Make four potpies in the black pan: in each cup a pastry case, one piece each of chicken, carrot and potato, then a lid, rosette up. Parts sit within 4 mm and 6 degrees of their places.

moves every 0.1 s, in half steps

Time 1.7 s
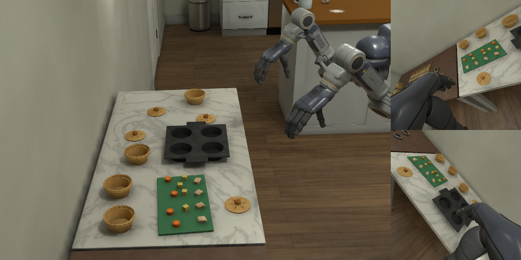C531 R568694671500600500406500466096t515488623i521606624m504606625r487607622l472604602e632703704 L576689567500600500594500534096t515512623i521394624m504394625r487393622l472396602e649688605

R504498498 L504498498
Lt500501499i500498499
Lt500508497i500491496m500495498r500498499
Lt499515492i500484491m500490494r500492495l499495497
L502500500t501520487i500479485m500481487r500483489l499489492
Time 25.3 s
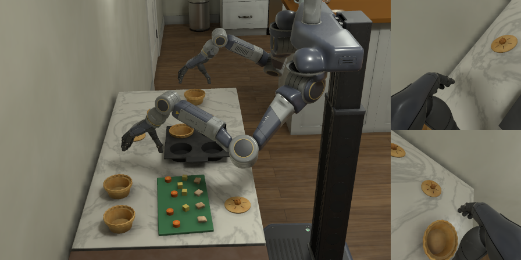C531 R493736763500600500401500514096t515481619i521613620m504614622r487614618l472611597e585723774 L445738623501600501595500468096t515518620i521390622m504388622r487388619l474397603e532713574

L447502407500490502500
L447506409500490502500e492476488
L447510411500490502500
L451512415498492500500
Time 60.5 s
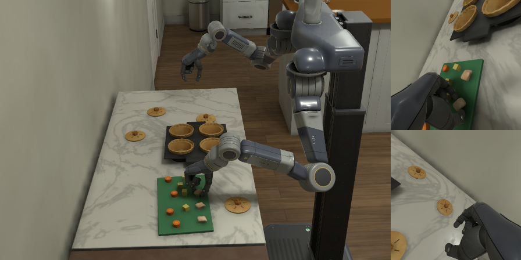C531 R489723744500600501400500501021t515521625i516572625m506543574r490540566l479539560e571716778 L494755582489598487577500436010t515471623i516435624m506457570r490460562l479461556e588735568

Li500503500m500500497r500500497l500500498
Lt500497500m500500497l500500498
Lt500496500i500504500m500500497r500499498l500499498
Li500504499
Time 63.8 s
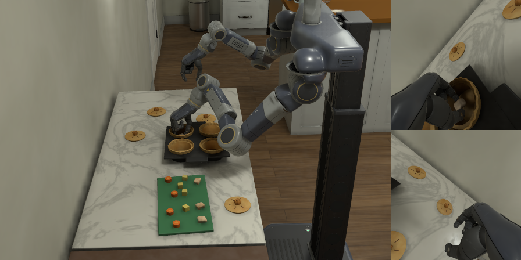C531 R489723744500600501400500501021t515521625i516572625m506543574r490540566l479539560e571716778 L478753674500598483600500500007t516469624i515437625m506456566r490458558l478459553e527724610

hold
L502498496
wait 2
L502500498t500495499i501505499
Lt500498500i500502500
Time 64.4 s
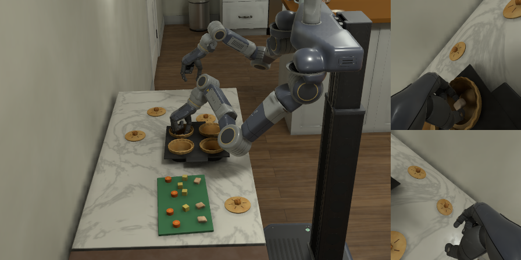C531 R489723744500600501400500501021t515521625i516572625m506543574r490540566l479539560e571716778 L478753673500598483600500500008t515469624i515437625m506456566r490458558l478459553e527724609

L502502498t500501500i500499500
L502498500t500502500i500498500
L502482502t500504500i500497500
L502466502i500497500
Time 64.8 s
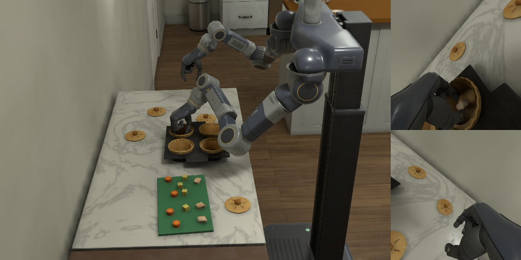C531 R489723744500600501400500501021t515521625i516572625m506543574r490540566l479539560e571716778 L478752674500598483600500500011t515472625i515435626m506456565r490458558l478459553e527723610

L502458498500502500500m500501503r500500502l500501502
L504458490500506500500m500502504r500500504l501502503
L509464462500510500500m500502504l501502503
L515468432500514500500m500501503r500500503l501501503e513506436
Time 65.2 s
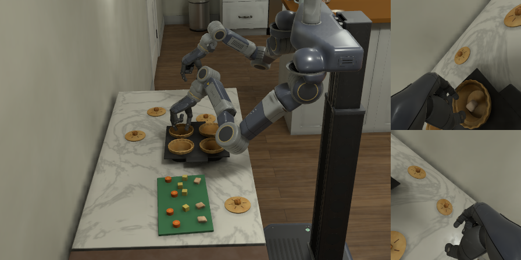C531 R489724744500600500400500501021t515521625i516572625m506543574r490540566l479539560e571716778 L479743671499598483600500496013t515474625i515433626m506458569r490459562l479461556e526722607

R504498496500500500500 L519476410500520500500m500500502r500500502e529514416
L521484398500526500500m500500502r500500502l500500502e545522407
L521490396500528500500m500500502r500500502l500500502e559526407
L521492396500528500500m500499502e571524413
